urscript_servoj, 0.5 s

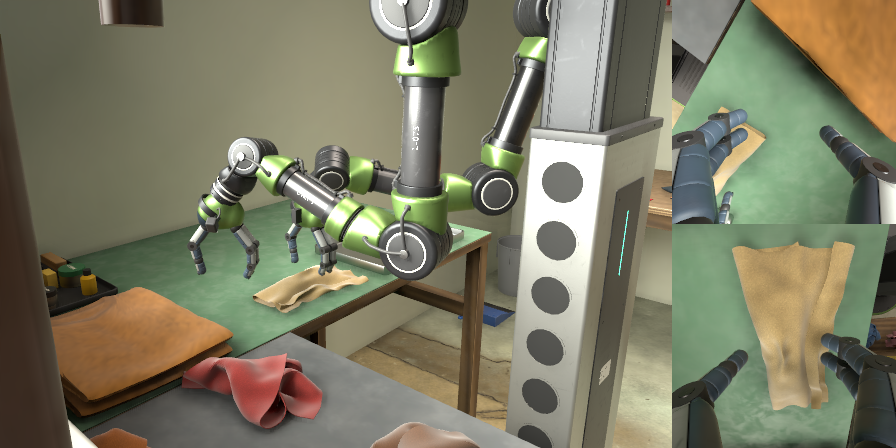R joints -51 11 95 -30 -79 -131, 432 130 56, 0 1 -100, -100 -2 0, 80, tips 0 -49 145, 12 48 146, -12 48 146. L joints 16 -7 124 -13 -79 -161, 443 351 104, 0 0 -100, 80 60 0, 79, tips 0 49 145, 12 -48 147, -12 -48 146. Torso joints 602. Base. Camera -468 974 534, 66 -69 -30, -72 -69 -1
servoj([-0.8946, 0.1855, 1.6618, -0.5272, -1.3757, -2.2867]) # right
rq_move(93) # right
set_thumb([0.000, -0.049, 0.145]) # right
set_index([0.012, 0.048, 0.146]) # right
set_middle([-0.012, 0.048, 0.146]) # right
servoj([0.2797, -0.1168, 2.1556, -0.2304, -1.3770, -2.8138]) # left
rq_move(95) # left
set_thumb([0.000, 0.049, 0.145]) # left
set_index([0.012, -0.048, 0.147]) # left
set_middle([-0.012, -0.048, 0.146]) # left
set_torso([0.602])
set_base([0.000, 0.000, 0.0000])

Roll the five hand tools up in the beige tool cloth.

servoj([-0.8478, 0.1279, 1.7376, -0.5048, -1.3704, -2.3363]) # right
rq_move(94) # right
servoj([0.1924, -0.1786, 2.1417, -0.2033, -1.2949, -2.8461]) # left
rq_move(94) # left
set_base([0.000, 0.000, -0.0001])
